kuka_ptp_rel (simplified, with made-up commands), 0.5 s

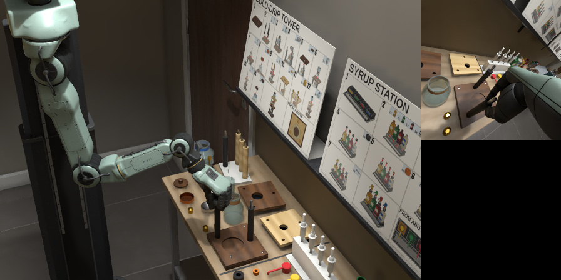R joints -67 4 111 -14 -81 22, 315 459 168, 0 0 -100, 74 68 0, 6, tips 13 36 148, 22 70 150, 8 52 86, -14 49 76. Torso joints 757. Base. Camera 1899 -163 1520, -79 30 -54, 36 93 -1

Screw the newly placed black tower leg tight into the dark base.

PTP_REL {A1 0.13, A2 -0.02, A3 0.03, A4 0.12, A5 0.01, A6 -0.10}
GRIP(5.3)
SET_thumb({thumb_x -15.8, thumb_y 3.9, thumb_z 0.4})
SET_index({index_x 15.1, index_y -3.7, index_z 0.0})
